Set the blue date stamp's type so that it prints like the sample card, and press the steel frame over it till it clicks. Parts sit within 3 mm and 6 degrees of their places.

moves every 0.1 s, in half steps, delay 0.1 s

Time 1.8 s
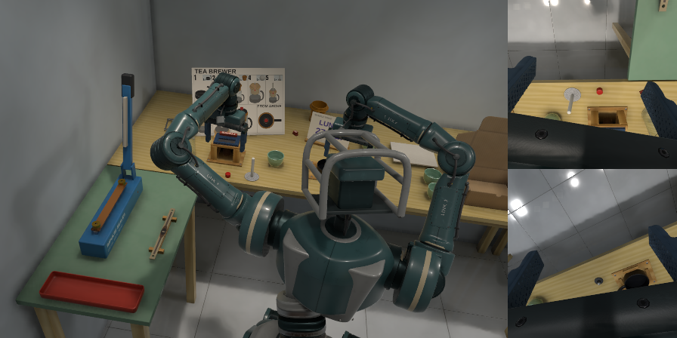C537 R582700527500600500408500539110e637658476 L489708547499600500408499539110e456667482

hold
B500499502
B502497507
B503495514
B505492521
B507489528
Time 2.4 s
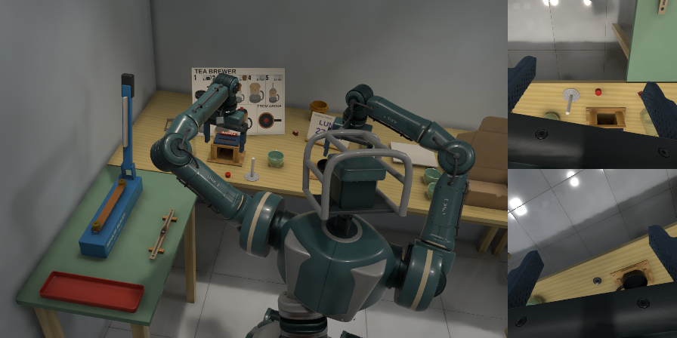C537 R582700527500600500407500537110e637658477 L488708546499600500407499537110e457667480

B509486535
B510484541
B512482547
B513480553
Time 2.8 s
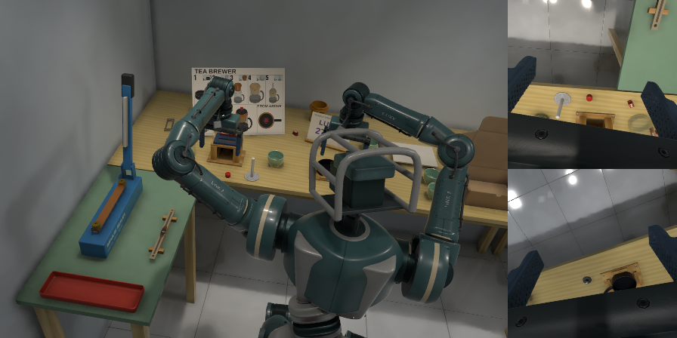C537 R580700530500600500404500528110e639658486 L485708540499600500404499528110e460667470

B515478559
B516476564
B518474569
B519473573
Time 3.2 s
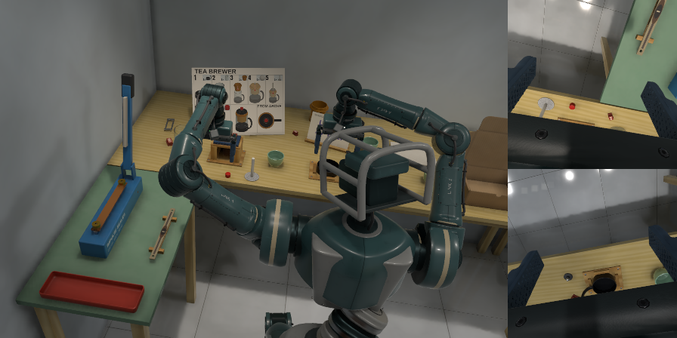C537 R575700534500600500401500512110e641658500 L480708528499600499401499511110e467667455

B520472577
B521471580
B522469583
B522468585
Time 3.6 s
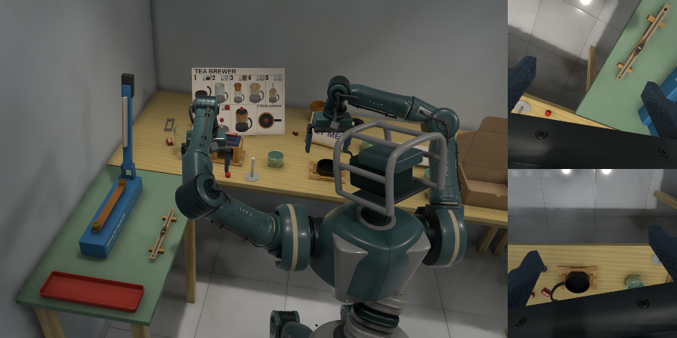C537 R568700538500600500401500489110e640658520 L476708511500600499401500489110e480667437

B522468586
B523468587
B523468587
B523468587
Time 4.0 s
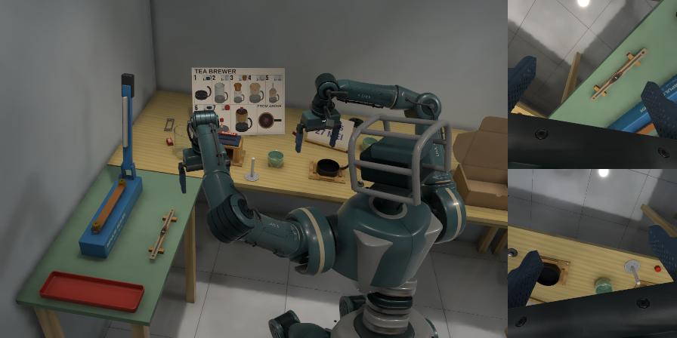C537 R559700541500600500406500465110e633658541 L477708491500600499406500465110e499667421

B523468587
B522468586
B522469583
B521470580
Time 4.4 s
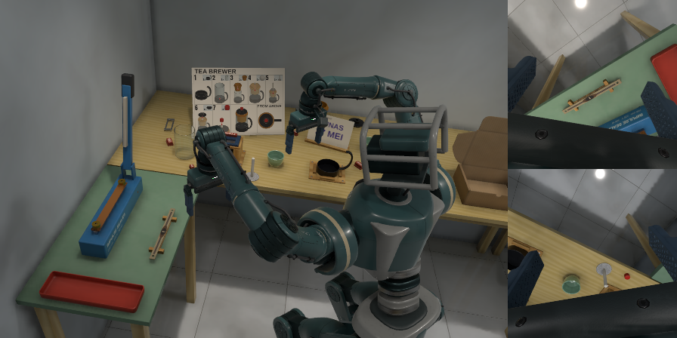C537 R550700541500600500418500442110e621658561 L483708473500600499419500442110e522667410

B520471578
B519473574
B518474570
B517476565
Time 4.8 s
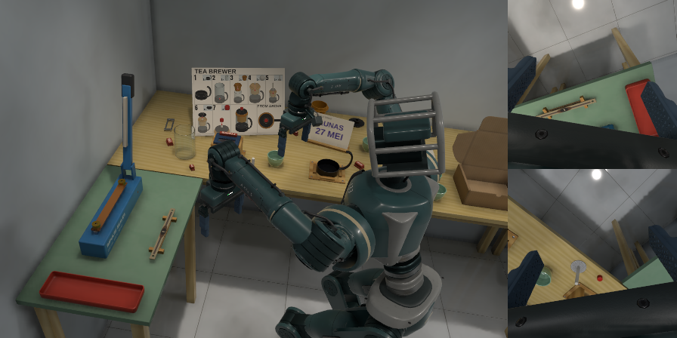C537 R541700539500600500434500425110e607658575 L492708458500600499434499425110e544667406

B515477561
B514479555
B512481549
B511484543
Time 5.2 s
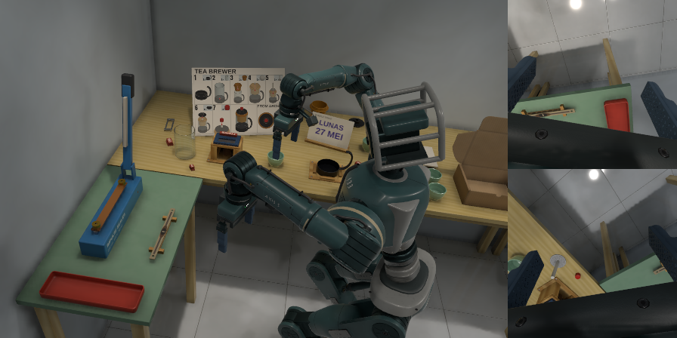C537 R535700537500600500448500415110e593658583 L501708447500600499448499414110e562667406

B509487537
B507489530
B505491523
B504493516
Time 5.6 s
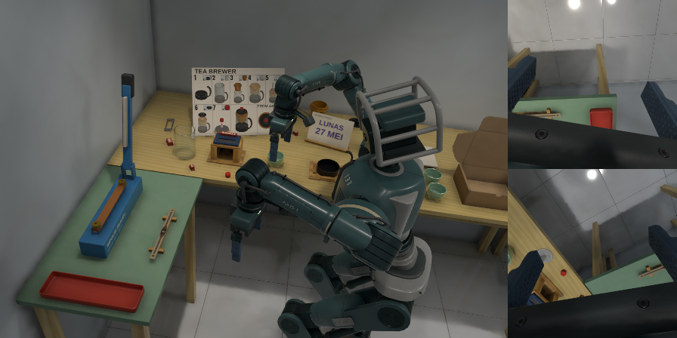C537 R531700535500600500458500409110e584658587 L508708442500600499458499409110e573667407

B502496509
hold
hold
hold
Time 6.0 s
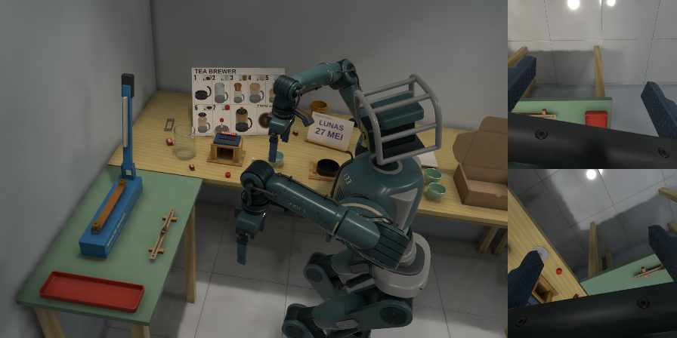C537 R531700534500600500461500408110e582658588 L510708441500600499461499408110e576667408

hold
R501506529500506500490
R503510560498514499480
R505516593499522497500
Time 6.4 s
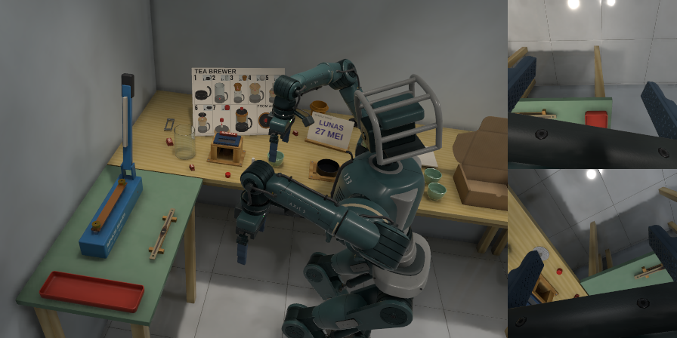C537 R531701536500600500459500409107e582658590 L510708441500600499461499408110e576667408

R507520609499526497483e536508575
R510522617499532497500e545510579
R515522621497536497489e550516579
R520522623497540497500e553520576
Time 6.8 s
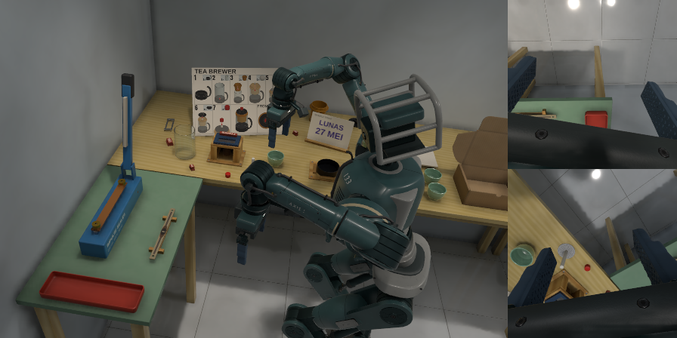C537 R532704557501600499443499418081e589660606 L510708441500600499461499408110e576667408

R524522620497542497489e557522571
R527522617497544497500e557524565
R529524618497546497489e560528559
R533524618497548497500e563532557
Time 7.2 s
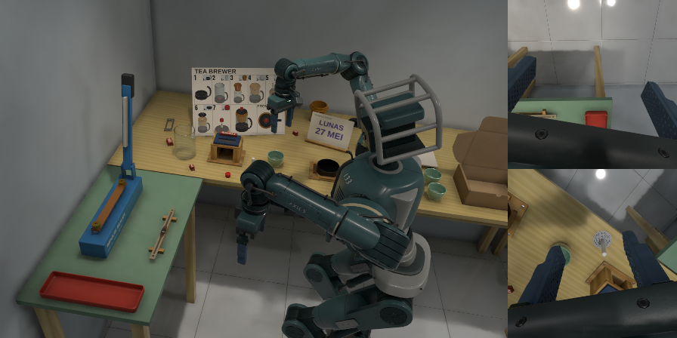C537 R537709583502600495421499439061e601665621 L510708441500600499461499408110e576667408

R536524617497550497489e565534551
R541524615495552496500e567536547
R544524613494554498489e567540543
R545522612496554498500e565550542
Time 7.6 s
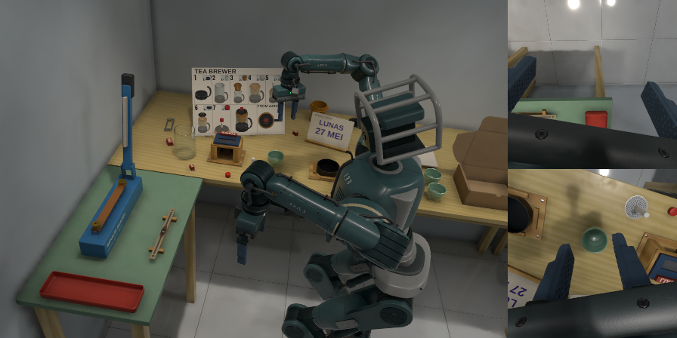C537 R544715608502600491404500471041e615672633 L510708441500600499461499408110e576667408

R547524611496556500500e561562541
R549524611496558500500
R552524610496558500500
R552522608496556500500e553562524
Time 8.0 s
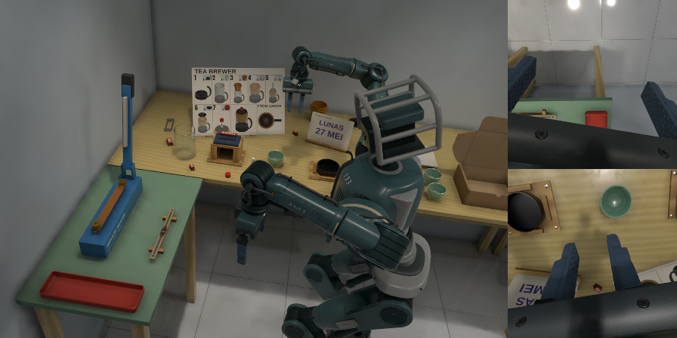C537 R554720631498599487401499512031e628685641 L510708441500600499461499408110e576667408

R554524609495556502500e551562519
R557526608495558502500e547558513
R560524607497558503500e542556509
R560522607497556503500
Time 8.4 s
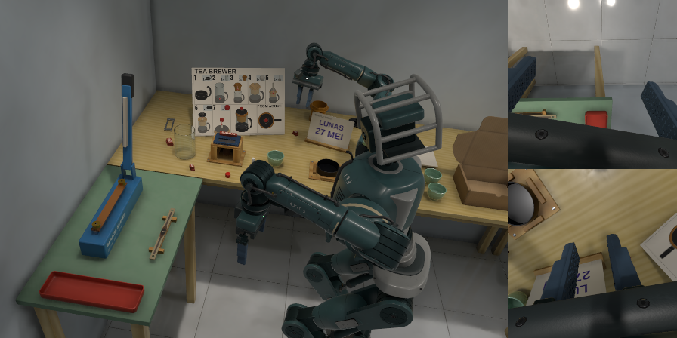C537 R566725654491598484414500551031e640697645 L510708441500600499461499408110e576667408

R562522606497556503500
R565524605497554503500
R567522604498554504500
R571522601500552504500
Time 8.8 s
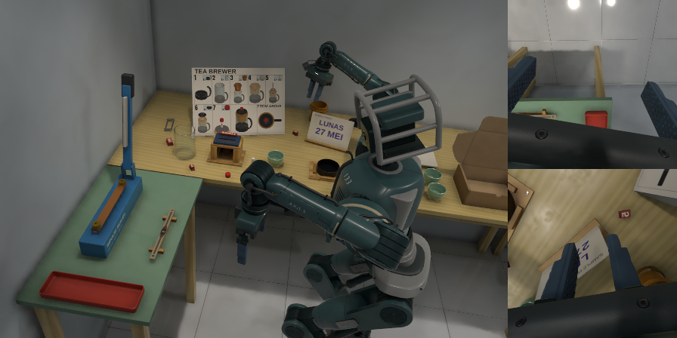C537 R580730677482597487442501581031e647707646 L510708441500600499461499408110e576667408

R577522597500550504500
R583522593500548504500
R588522586500546504500
R592528581502544505500
